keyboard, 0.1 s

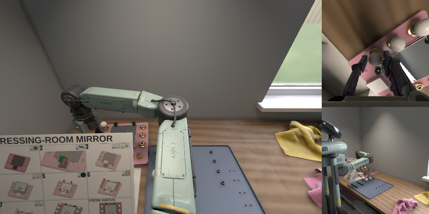R -314 480 417, 0 100 0, 51 0 86, 42. Base. Camera 549, 0 56 83, 100 0 0

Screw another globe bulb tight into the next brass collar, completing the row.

> q12
